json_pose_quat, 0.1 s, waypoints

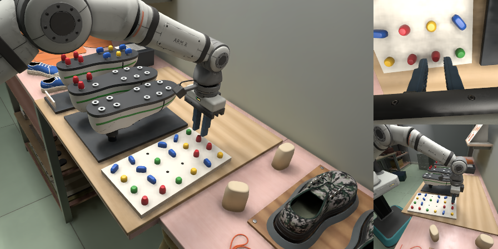R 738 186 70, -1 -1 -100, -29 96 -1, 24. Camera 407 -384 558, 36 72 -59, 92 -39 9
{"arm": {"position": [0.738, 0.186, 0.070], "rotation": [0.003, 0.147, -0.989, 0.003], "gripper": 0.024}}

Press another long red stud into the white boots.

{"arm": {"position": [0.738, 0.187, 0.067], "rotation": [0.004, 0.142, -0.990, 0.003]}}
